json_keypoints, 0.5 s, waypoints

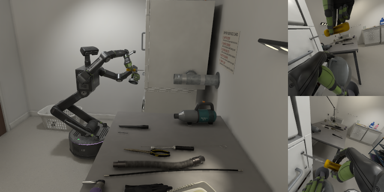R 508 5 281, 39 -11 -91, 3 -99 13, 25, tips 14 26 124, 24 66 125, 7 66 125, -10 43 56, -22 41 51. L 510 66 140, -13 -59 -80, -52 72 -45, 96, tips 15 14 121, 21 -109 122, 4 -109 125, -13 -106 122, -28 -106 100. Base. Camera 877 -2181 747, -10 94 -33, 99 11 2
{"right": {"points": [460.8, 18.3, 390.6, 507.3, 27.7, 278.1, 508.7, -16.9, 284.0], "thumb": [14.4, 26.4, 124.2], "index": [24.0, 66.4, 125.0], "middle": [6.5, 66.5, 125.3], "ring": [-10.3, 43.0, 56.1], "little": [-21.9, 41.4, 50.8]}, "left": {"points": [525.2, 136.8, 236.0, 479.6, 107.8, 114.1, 540.3, 24.0, 166.5], "thumb": [15.2, 14.3, 121.5], "index": [20.7, -108.6, 121.6], "middle": [4.0, -108.7, 124.9], "ring": [-12.5, -106.2, 121.9], "little": [-28.4, -106.3, 100.2]}, "base": [0.0, 0.0, 0.000]}

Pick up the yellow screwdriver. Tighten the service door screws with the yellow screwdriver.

{"right": {"points": [464.4, 18.0, 391.0, 511.1, 19.9, 279.5, 512.1, -9.8, 283.4], "thumb": [18.0, 42.5, 120.1], "index": [22.8, 58.1, 122.8], "middle": [6.0, 59.0, 122.6]}, "left": {"points": [525.1, 136.9, 236.3, 480.3, 107.0, 115.1, 539.5, 25.2, 166.2], "thumb": [12.5, 4.0, 123.4], "index": [19.9, -102.7, 123.4], "middle": [4.3, -98.6, 125.9], "ring": [-11.2, -100.3, 123.2]}}
